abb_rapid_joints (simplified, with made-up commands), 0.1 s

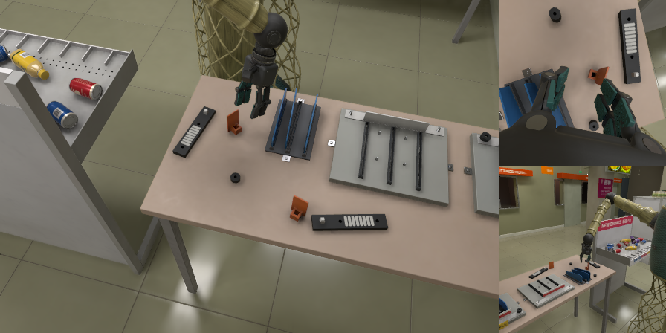R joints 121 52 28 120 -105 -63 -32, 617 -399 120, 7 -30 -95, -99 -14 -3, 58. Torso joints 807. Base. Camera 1289 -842 990, -47 31 -83, 54 84 1
MoveAbsJ [121.3,51.6,28.0,120.0,-104.7,-63.2,-31.9], v10, fine, tool0;
g_MoveTo 58.0;
Set_torso [806.5];
Set_base [0.0,0.0,0.0];

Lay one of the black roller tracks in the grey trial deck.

MoveAbsJ [126.5,58.3,21.5,123.4,-112.0,-63.2,-40.6], v400, fine, tool0;
